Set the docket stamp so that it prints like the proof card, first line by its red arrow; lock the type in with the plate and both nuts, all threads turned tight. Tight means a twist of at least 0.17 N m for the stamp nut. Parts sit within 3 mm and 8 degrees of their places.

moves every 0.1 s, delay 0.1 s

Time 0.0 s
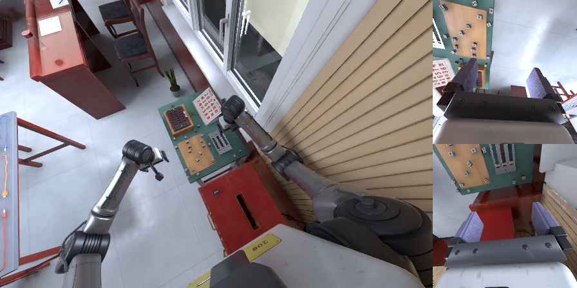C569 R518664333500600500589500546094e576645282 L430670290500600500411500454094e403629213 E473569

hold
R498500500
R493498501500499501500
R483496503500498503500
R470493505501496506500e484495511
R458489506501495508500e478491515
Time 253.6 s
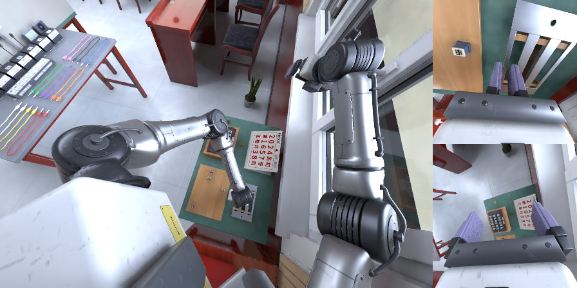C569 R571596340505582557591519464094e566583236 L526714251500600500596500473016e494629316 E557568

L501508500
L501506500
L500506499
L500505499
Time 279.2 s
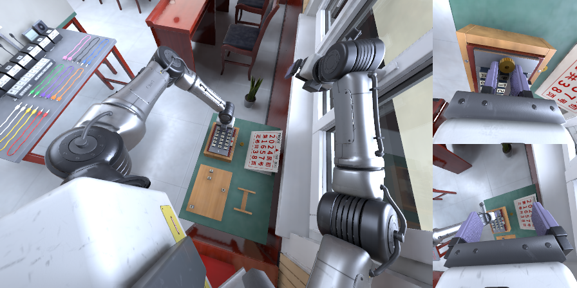C569 R570596340505582557591519464094e566583236 L512701349500600500596500472027e455596354 E557568

L510499520
L509499520
L503499515
L495499507
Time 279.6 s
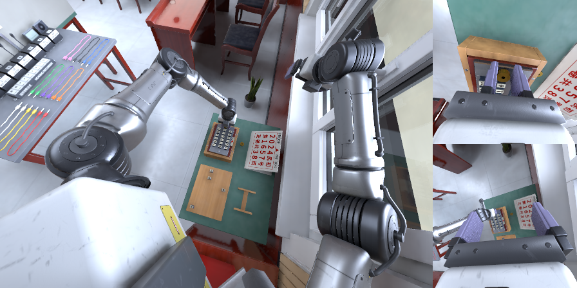C569 R571596340505582557591519464094e566583236 L515701355499600499596500472028e457597353 E557568

L492499496
L491500486
L491501480
L493501480
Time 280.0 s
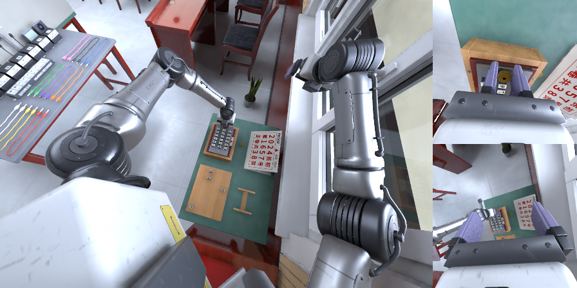C569 R571596340505582557591519464094e566583236 L513701355500600500596499473027e455596353 E557568

L499501485
L507500493
L510500505
L510499515
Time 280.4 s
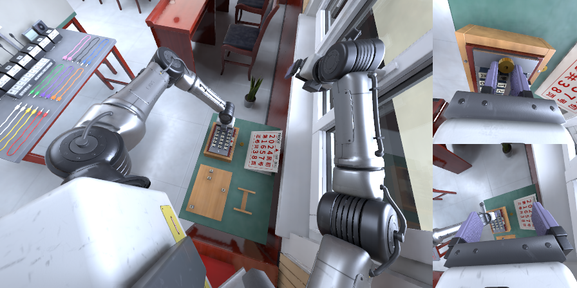C569 R571596340505582557591519464094e566583236 L512701349500600500596500472027e455597353 E557568

L510499520e508498499
L508499520e507499499
L503499515
L495499507
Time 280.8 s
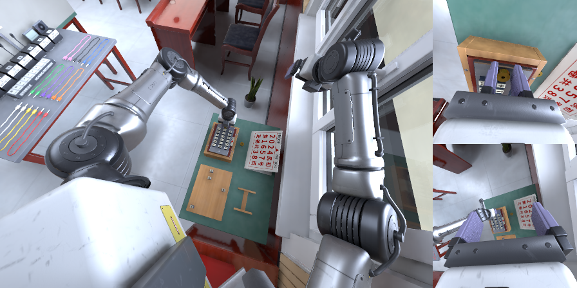C569 R571596340505582557591519464094e566583236 L515701355499600499596500472028e458597353 E557568

L492499496
L491500486
L491501480
L493501479
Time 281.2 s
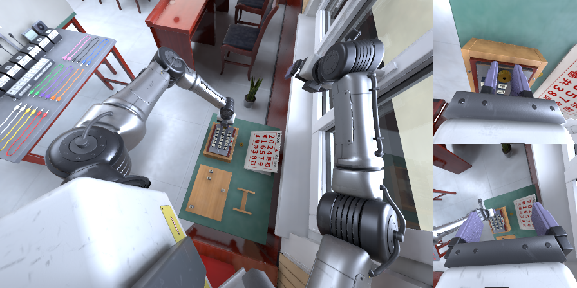C568 R572591347505582557591519464094e567579243 L514696362501600500596499472028e456592361 E557568

L499501485
L506501493
L510500505
L510499514
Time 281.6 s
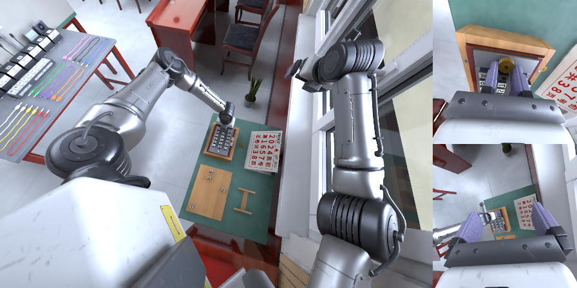C569 R571596340505582557591519464094e566583236 L512701349500600500596500472027e455597353 E557568

L510499519
L509499521
L503499517
L496499509
